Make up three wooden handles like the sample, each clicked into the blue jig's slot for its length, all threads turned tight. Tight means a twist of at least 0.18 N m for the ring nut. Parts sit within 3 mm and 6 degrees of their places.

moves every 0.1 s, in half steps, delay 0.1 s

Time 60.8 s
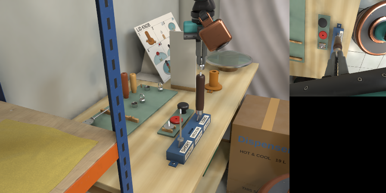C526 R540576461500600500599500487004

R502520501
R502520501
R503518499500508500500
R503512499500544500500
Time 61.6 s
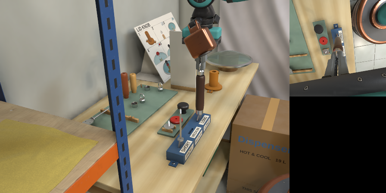C526 R540580461500600500579500439004

R503502499500650500500
R503502499500650500500
R503502499500650500500
R503502499500650500500
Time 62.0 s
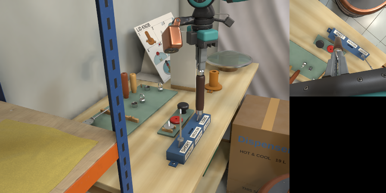C526 R540580461500600500513500401004

R502502501500650500500
R502502501500650500500
R502502501500650500500
R503502499500650500500
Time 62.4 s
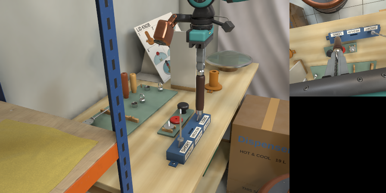C526 R540580461500600500439500421004

R503502499500650500500
R503502499500650500500
R502502501500650500500
R502502501500650500500
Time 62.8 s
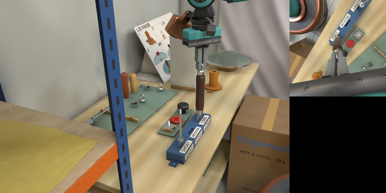C526 R540580461500600500401500487004

R502502501500650500500
R502502501500650500500
R503502499500650500500
R503502499500650500500
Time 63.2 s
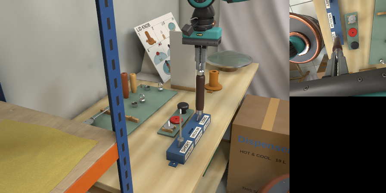C526 R540580461500600500415500553004

R503502499500650500500
R502502501498650499500
R502502501498642499500
R502500501500606500500
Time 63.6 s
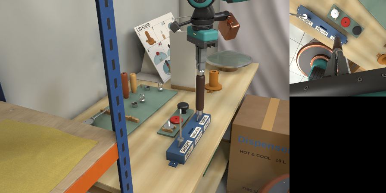C526 R540581461500600500487500599004

R503500499500564500500
hold
hold
hold
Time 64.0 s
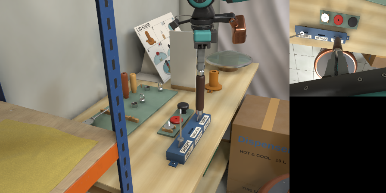C526 R540581461500600500515500599004

hold
hold
R502500501500500500533
hold
hold
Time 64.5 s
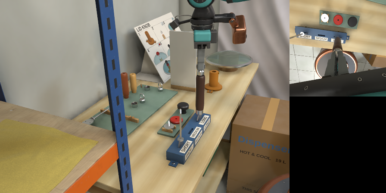C526 R540581461500600500515500599021

hold
R503496499500474500500
R503496499500430500500
R503496499500388500500
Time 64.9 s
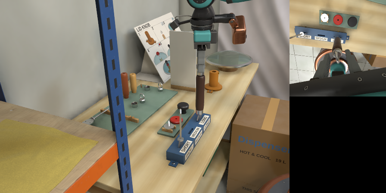C526 R540581462500600500510500599037

R501498498500360500500
R501498498500348500500
R501498498500344500500
R503498499499342502500
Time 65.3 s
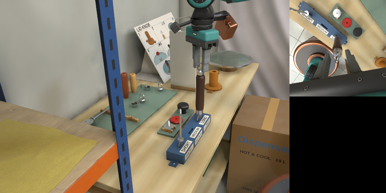C526 R540581461500600500443500582037

R503498499499342502500
R503498499501342503500
R503498499501342503500
R503498499502342501500
